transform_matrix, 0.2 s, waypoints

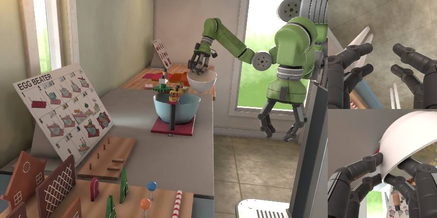R 508 -154 1014, 28 34 -90, -60 79 11, 0, tips 19 -3 145, 18 11 145, -18 8 146, -18 -5 145. L 243 555 984, 0 0 -100, -91 41 0, 29, tips 19 22 147, 18 -22 147, -18 -22 147, -18 22 146. Base. Camera 451 1302 1269, 14 -94 -31, -99 -16 3
right matrix: -0.746 -0.603 0.283 0.508 -0.510 0.790 0.340 -0.154 -0.429 0.109 -0.897 1.014; gripper: 0.000; thumb: 0.019 -0.003 0.145; index: 0.018 0.011 0.145; middle: -0.018 0.008 0.146; ring: -0.018 -0.005 0.145
left matrix: -0.413 -0.911 -0.003 0.243 -0.911 0.413 -0.004 0.555 0.005 0.001 -1.000 0.984; gripper: 0.029; thumb: 0.019 0.022 0.147; index: 0.018 -0.022 0.147; middle: -0.018 -0.022 0.147; ring: -0.018 0.022 0.146
base: 0.000 0.000 0.000

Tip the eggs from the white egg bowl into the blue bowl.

right matrix: -0.638 -0.742 0.206 0.520 -0.613 0.651 0.447 -0.176 -0.466 0.158 -0.870 0.997; thumb: 0.018 0.019 0.130; index: 0.019 -0.025 0.120; middle: -0.017 -0.031 0.117; ring: -0.017 0.029 0.121
left matrix: -0.413 -0.911 -0.003 0.243 -0.911 0.413 -0.003 0.555 0.004 0.001 -1.000 0.984; index: 0.018 -0.021 0.147; middle: -0.018 -0.021 0.146
